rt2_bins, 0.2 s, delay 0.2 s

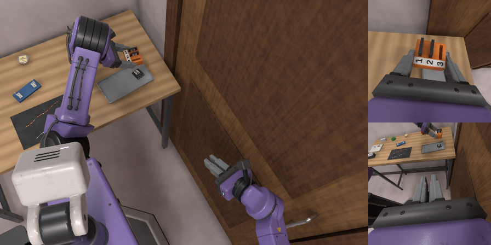R 412 48 1077, -14 86 -49, 99 14 -2, 11. L 406 597 892, 78 -11 -61, -15 -99 -1, 68. Camera 139 -111 2002, 26 30 -92, 86 -50 8

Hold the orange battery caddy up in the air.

0 128 149 118 121 124 142 226 123 88 129 128 130 102 99
